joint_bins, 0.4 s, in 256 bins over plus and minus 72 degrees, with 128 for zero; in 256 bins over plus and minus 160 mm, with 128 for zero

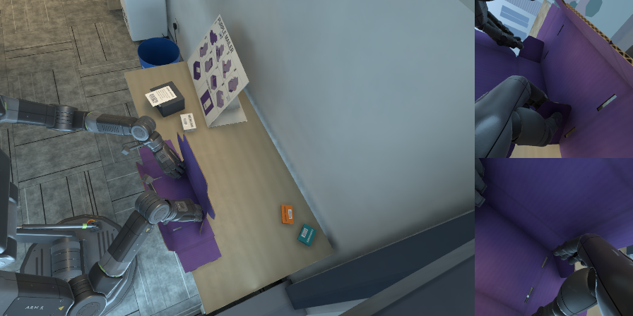R joints 35 13 -31 98 16 -93 24, 508 -102 873, -11 -4 -99, 98 15 -12, 93, tips 15 -6 125, 21 101 126, 4 102 125, -12 101 122, -28 100 104. L joints 30 23 -32 87 55 -59 -63, 532 102 811, 41 0 -91, -17 98 -8, 0, tips 20 -52 118, 16 -61 126, 4 -57 124, -12 -52 120, -25 -54 109. Torso joints 325. Base. Camera 459 -434 1862, 27 44 -86, 94 -30 14

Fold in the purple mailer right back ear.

111 141 144 138 138 158 123 222 128 128 127 128 125 128 128 123 128 128 126 128 128 127 129 128 128 128 128 128 128 128 1 128 128 128 128 128 128 128 128 128 128 128 128 127 128 128 128 128 128 128
